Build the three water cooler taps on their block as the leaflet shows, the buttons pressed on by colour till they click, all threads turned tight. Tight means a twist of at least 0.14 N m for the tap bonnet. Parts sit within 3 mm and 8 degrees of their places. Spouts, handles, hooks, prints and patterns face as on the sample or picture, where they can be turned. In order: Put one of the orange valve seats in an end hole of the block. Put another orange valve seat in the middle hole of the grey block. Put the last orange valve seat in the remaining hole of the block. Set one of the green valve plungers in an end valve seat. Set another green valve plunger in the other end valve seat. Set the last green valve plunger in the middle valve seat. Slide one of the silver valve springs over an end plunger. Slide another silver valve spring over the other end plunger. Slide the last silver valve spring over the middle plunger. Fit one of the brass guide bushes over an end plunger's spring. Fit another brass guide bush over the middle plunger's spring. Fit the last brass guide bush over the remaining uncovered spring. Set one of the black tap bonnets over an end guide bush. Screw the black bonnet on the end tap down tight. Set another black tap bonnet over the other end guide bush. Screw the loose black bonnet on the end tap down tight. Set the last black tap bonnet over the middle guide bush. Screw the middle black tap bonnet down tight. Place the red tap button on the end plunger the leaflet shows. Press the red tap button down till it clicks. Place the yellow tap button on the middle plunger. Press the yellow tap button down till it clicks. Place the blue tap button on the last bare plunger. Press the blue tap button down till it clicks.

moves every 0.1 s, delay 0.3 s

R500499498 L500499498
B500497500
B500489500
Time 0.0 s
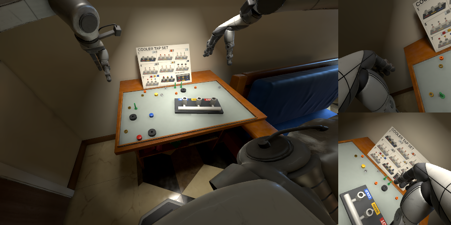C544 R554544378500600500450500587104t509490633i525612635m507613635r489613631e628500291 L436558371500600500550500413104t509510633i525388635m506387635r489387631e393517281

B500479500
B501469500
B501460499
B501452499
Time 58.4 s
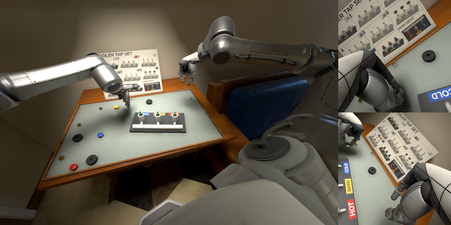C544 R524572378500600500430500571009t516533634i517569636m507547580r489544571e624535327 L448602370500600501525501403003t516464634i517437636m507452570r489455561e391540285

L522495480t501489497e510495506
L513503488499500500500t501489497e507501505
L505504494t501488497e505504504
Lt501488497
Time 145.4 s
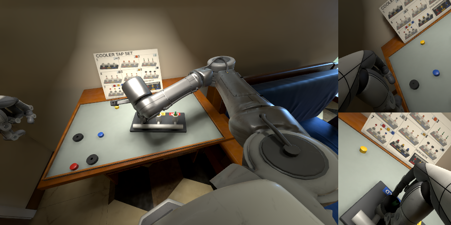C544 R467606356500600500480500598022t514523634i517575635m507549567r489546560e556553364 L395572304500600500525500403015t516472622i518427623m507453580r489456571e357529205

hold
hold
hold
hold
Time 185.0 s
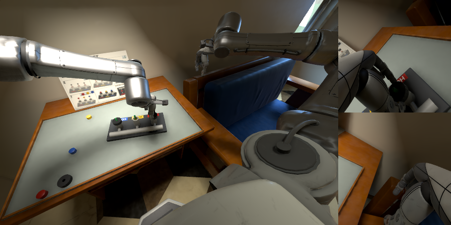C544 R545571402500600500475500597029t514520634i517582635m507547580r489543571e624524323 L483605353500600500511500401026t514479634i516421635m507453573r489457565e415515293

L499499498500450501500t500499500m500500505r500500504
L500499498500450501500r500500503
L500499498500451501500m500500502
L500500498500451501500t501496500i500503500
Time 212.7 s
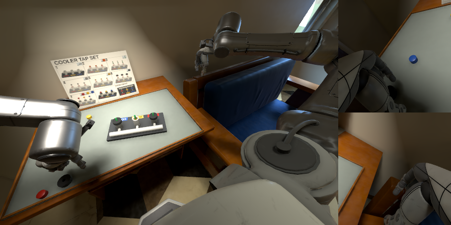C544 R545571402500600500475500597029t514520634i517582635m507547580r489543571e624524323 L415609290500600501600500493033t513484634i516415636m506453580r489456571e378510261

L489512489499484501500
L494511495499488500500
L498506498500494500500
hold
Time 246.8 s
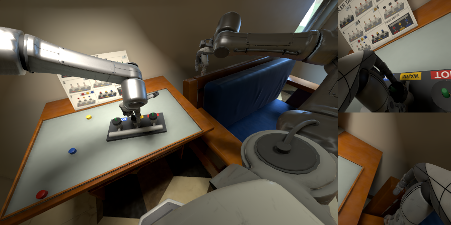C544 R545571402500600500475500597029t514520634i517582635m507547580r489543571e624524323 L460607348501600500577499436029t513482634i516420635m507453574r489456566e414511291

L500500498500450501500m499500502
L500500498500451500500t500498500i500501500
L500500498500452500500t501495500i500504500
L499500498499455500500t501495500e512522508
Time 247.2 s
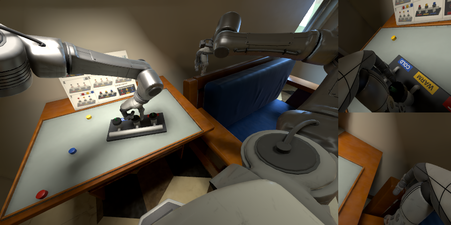C544 R545570402500600500475500597029t514520634i517582635m507547580r489543571e624524323 L460607348500600500600500506029t513481634i516418635m507453579r489456570e427518298

L500499498499472500500t501495500i500504500
L499499499500494500500t500500499i500504500
L499500498501519500500t500501500i500504500e505487498
L499499498501539500500t500495499
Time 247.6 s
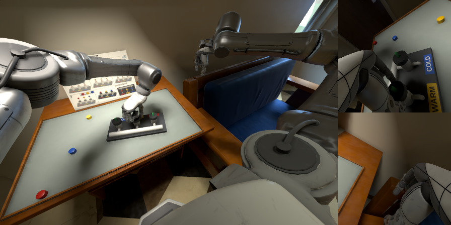C544 R545571402500600500475500597029t514520634i517582635m507547580r489543571e624524323 L460607347500600500573501568025t514478634i516421635m506453580r489456571e432528302

L499498499500548500500t501487498i501508498m500500497r500500498
L499498499500550500500t502481496i502515496r500500497
L499499499500550500500t502481496i502515496m500500496r500500497
L499498499500549500500t502481496i502515496m500500497r500500497
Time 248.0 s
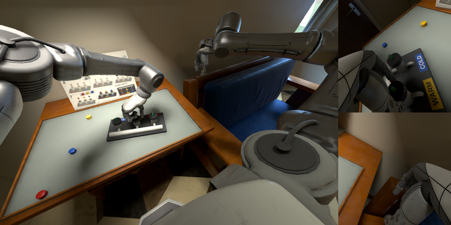C544 R545570402500600500475500597029t514520634i517582635m507547580r489543571e624524323 L460607348500600500593500537024t514478634i516423635m506453580r489456571e433523301

L499498499500549500500t501482496m500500497r500500497
L499498499501549499500t501482496m500500497r500500497
L499498499501550499500t501482496i502515497m500500497r500499497
L498499499500549500500t501482496m500500497r500499497
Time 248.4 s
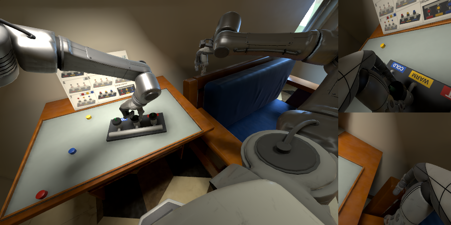C544 R545570402500600500475500597029t514520634i517582635m507547580r489543571e624524323 L460607348500600500594500465021t514476634i516424635m506453575r489456567e426513296

L498499499500542500500t501482496m501500497r500499497
L499499500501533499500t501482496m501500497r500499497
L500499500501524499500t501483496m500499497
L500499500500517499500t500483496r500499499
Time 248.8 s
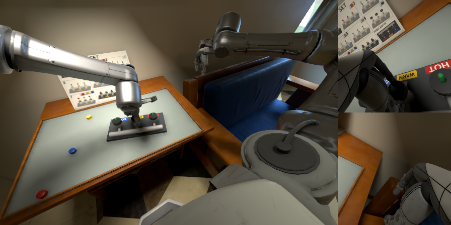C544 R545570402500600500475500597029t514520634i517582635m507547580r489543571e624524323 L460607348499600499547500412021t514476634i515424635m507453571r489455563e413508289

L500499501500512499500t500483496m500499499
L500499501500508499500t500483496i503516496
Lt500483496
L501499500t500483496
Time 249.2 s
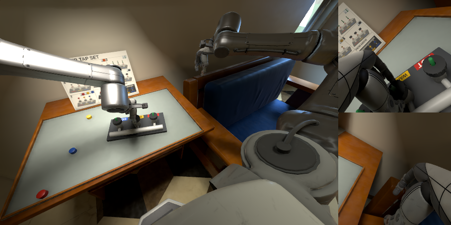C544 R545570402500600500475500597029t514520634i517582635m507547580r489543571e624524323 L461607348499600500516500401022t514476634i515424635m507452568r489454561e404509284

L501498500501501499500t500483496
Lt500483496i503515496
L501499500t499483496
L500499499500500500500t499483496
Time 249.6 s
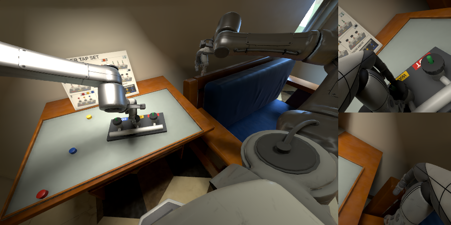C544 R545570402500600500475500597029t514520634i517582635m507547580r489543571e624524323 L461607348499600500512500401022t514476634i515424635m507452568r489454561e402509283

Lt499483496
Lt499483496i503516496
Lt499483496
Lt499486497i503514497
L501499500t499494499i501506499
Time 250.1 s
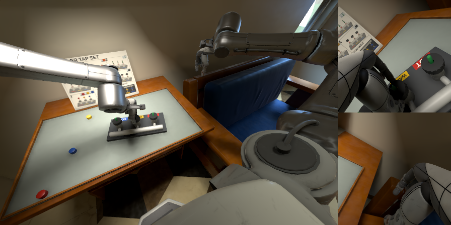C544 R545571402500600500475500597029t514520634i517582635m507547580r489543571e624524323 L460607348499600500512500401021t514475634i515424635m507452568r489454561e402509283

L502499501t500501500i500499500
L502499501500501499500
Li500499500
Lt500499500i500499500
Lt500501500i500498500
Lt500502500i500497500
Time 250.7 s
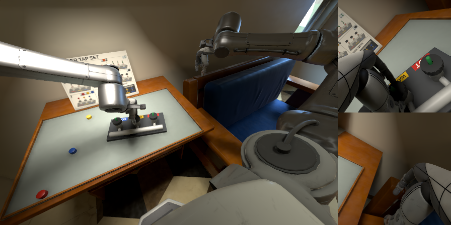C544 R545570402500600500475500597029t514520634i517582635m507547580r489543571e624524323 L461607348500600500511500401025t514478634i515423635m507452568r489454561e402509283

hold
hold
hold
hold
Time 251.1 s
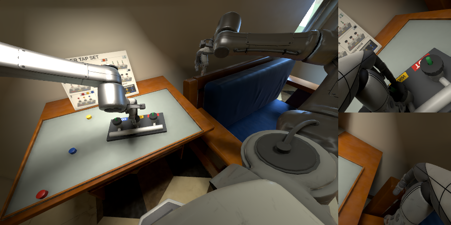C544 R545571402500600500475500597029t514520634i517582635m507547580r489543571e624524323 L461607348500600500511500401028t514480634i515421635m507452568r489454561e401509283

hold
L499498498i500499500m500501505r500502505
Li501499500m500502508r500501506
Lm500501509r500501506
Lm499500507r500501506
Li500499500
L500499498500499500500m500500502r500501503
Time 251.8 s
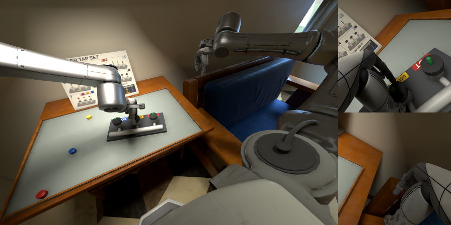C544 R545571402500600500475500597029t514520634i517582635m507547580r489543571e624524323 L461607348500600500511500401029t513481634i516419635m507453572r489455565e401509283

L500495498500496500500m500500501
L499489498500492500500m500500501r500500501
L495483494500487500500
L489480488500483500500t500499500
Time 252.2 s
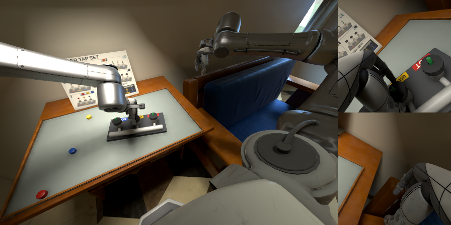C544 R545571402500600500475500597029t514520634i517582635m507547580r489543571e624524323 L461607348500600500511500401029t513481634i516418635m507453579r489457570e401509283

L482485479500481500500t501496500i500504500
L476494471500481500500t501495500
L472500468500481500500i500504500
L471502467500481500500
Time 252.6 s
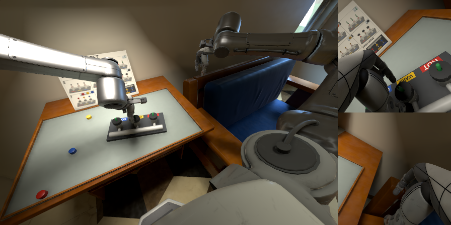C544 R545571402500600500475500597029t514520634i517582635m507547580r489543571e624524323 L458600346500600500529500404029t513481634i516418635m507453580r489457571e403504281

L471503467499480501500t500501500i500499500e493494490
L471504467499480501500t500501500i500500501e493495491
L472505467499481501500t500494499i500507499m500500499r500500499e490498491
L471505467499481501500t501486497i501514497m500500496r500500497e489500491
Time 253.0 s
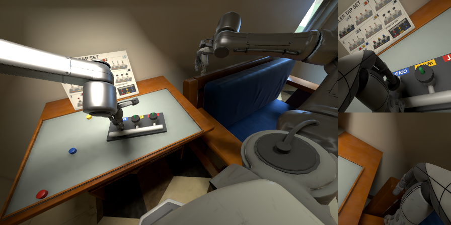C544 R545570402500600500475500597029t514520634i517582635m507547580r489543571e624524323 L447599333501600501555500417023t514476634i516421635m507453580r489457571e398500275

L471506467499481500500t500501500i500501500m500500501r500500501e488501490
L471506467499481500500t499505501r500500501
L471506467499481501500m500500503
L472506467499480501500
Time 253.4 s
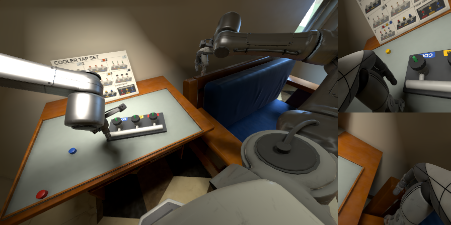C544 R545570402500600500475500597029t514520634i517582635m507547580r489543571e624524323 L435601319500600501577500436014t515471633i517428634m507453578r489457570e394499270

L472507467499480500500
L471507467499481500500
L471507468500481501500e485505485
L472508467500481501500e485506484
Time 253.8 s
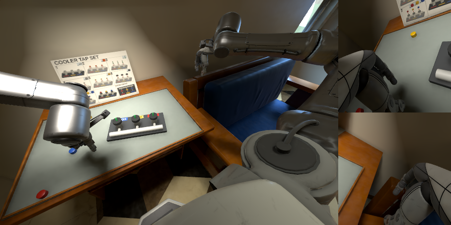C544 R545571402500600500475500597029t514520634i517582635m507547580r489543571e624524323 L423604306500600501592500461021t514476634i517423636m507453580r489457571e388500265

L473508468499481500500e483508482
L472508468499481500500e482509480
L471509468499480500500e482509479
L473510469499481500500
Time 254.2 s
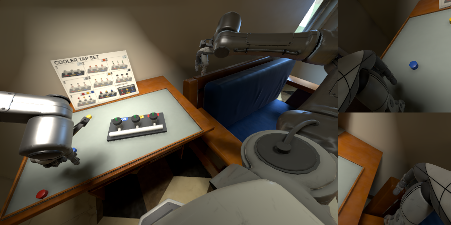C544 R545570402500600500475500597029t514520634i517582635m507547580r489543571e624524323 L411607292500600501599500489021t514476634i517423636m507453580r489457571e380502257

L475511471500481500500
L478511474500481501500
L485511482499484501500
L492511491499487500500
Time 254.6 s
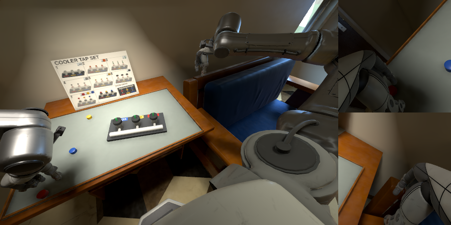C544 R545571402500600500475500597029t514520634i517582635m507547580r489543571e624524323 L399611279500600500598500518021t514476634i517423636m507453580r489457571e372506247

L497508496500492500500
hold
hold
hold
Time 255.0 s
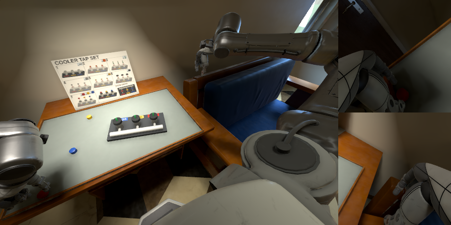C544 R545571402500600500475500597029t514520634i517582635m507547580r489543571e624524324 L392617271500600500591500542021t514476634i517423636m507453580r489457571e367511242

L501505499
L501509500t501498500i500502500
L501509500t501495500i500505500
L500506499t501495500i500505500
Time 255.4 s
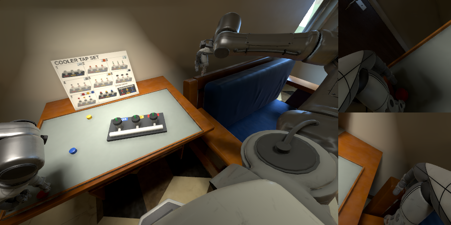C544 R545571402500600500475500597029t514520634i517582635m507547580r489543571e624524323 L392617271500600500590500544021t514476634i517423636m507453580r489457571e367512242

Lt501496500i500505500
Lt501496500i500505500
Li500505500
L500500499t501496500i500506500
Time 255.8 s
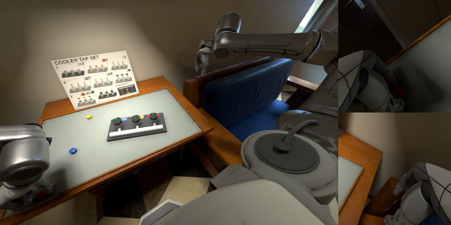C544 R545571402500600500475500597029t514520634i517582635m507547580r489543571e624524323 L392621271500600500590500544016t515472634i517427636m507453580r489457571e367514244

Lt500495499i500506498m500500499
Lt501489497i502512496m500500497r500500497
L500499499t501483495i503517494m500500496
L503492502500504500500t501483495r500500497
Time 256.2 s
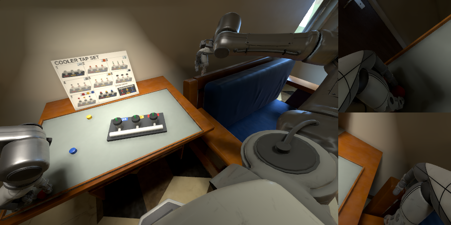C544 R545571402500600500475500597029t514520634i517582635m507547580r489543571e624524323 L392621271500600500590500544012t515470634i517430636m507453580r489457571e367514245

L509485506500510500500t501483495i502517495m500500497r500500497
L519482515500515500500t501483495m500500497r500500497e515485515
L529482525500517500500t501483495m500500497r500500497e521484527
L534483530500518500500t501483495m500500497r500499497e524487531
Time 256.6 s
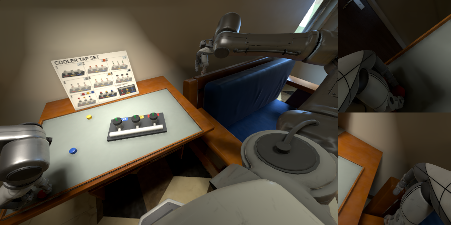C544 R545571402500600500475500597029t514520634i517582635m507547580r489543571e624524323 L393620271500600500591500542010t515469634i517432635m507453577r489457568e367513244

L535485531500519500500t501483495i503517494m500500497r500499497e525489530
L536486530500519500500t501483495m500500497r500499497e525490528
L536486530501519499500t501483495m500500497e526490525
L536487531501519499500t501483495m500499497r500499498
